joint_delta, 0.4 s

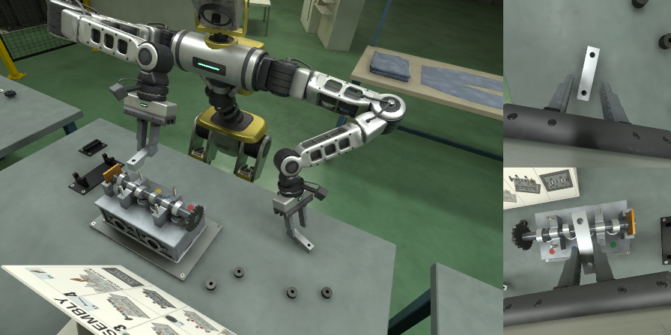R joints 112 13 -94 104 -92 84 86, 428 24 253, 40 4 -92, 9 -100 0, 20. L joints 109 89 -135 131 -129 82 118, 309 419 49, 15 38 -91, 92 -38 -1, 41. Torso joints 413. Base. Camera 788 447 681, -68 -27 -68, -44 89 9

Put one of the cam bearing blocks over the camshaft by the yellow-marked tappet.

R461527440491443462526481 L499499499499498498501500 T501 B500500500
